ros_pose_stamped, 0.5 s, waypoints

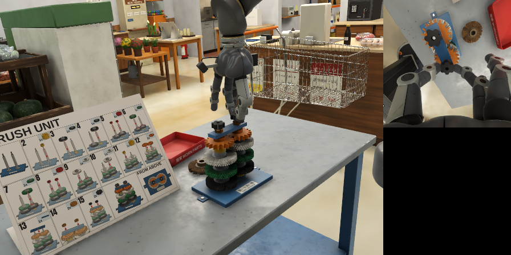R 495 255 1009, 0 0 -100, 98 -22 0, 26, tips 0 -26 175, 30 95 176, 0 23 177, -30 95 176. Base. Camera -225 771 1306, 83 -43 -35, -49 -87 -9
pose: {position: {x: 0.4952, y: 0.2549, z: 1.0094}, orientation: {x: 0.780, y: 0.625, z: 0.001, w: 0.002}}
gripper: {position: 0.0257}
thumb: {thumb_x: 0.0000, thumb_y: -0.0259, thumb_z: 0.1752}
index: {index_x: 0.0303, index_y: 0.0948, index_z: 0.1760}
middle: {middle_x: 0.0000, middle_y: 0.0231, middle_z: 0.1773}
ring: {ring_x: -0.0303, ring_y: 0.0949, ring_z: 0.1762}
base: {forward: 0.0000, left: 0.0000, turn_left: 0.000}

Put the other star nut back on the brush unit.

pose: {position: {x: 0.4953, y: 0.2548, z: 1.0071}, orientation: {x: 0.990, y: 0.140, z: 0.000, w: 0.001}}
gripper: {position: 0.0108}
thumb: {thumb_x: 0.0000, thumb_y: -0.0133, thumb_z: 0.1713}
index: {index_x: 0.0303, index_y: 0.0945, index_z: 0.1762}
middle: {middle_x: 0.0000, middle_y: 0.0024, middle_z: 0.1698}
ring: {ring_x: -0.0303, ring_y: 0.0948, ring_z: 0.1763}
base: {forward: 0.0002, left: 0.0001, turn_left: 0.000}
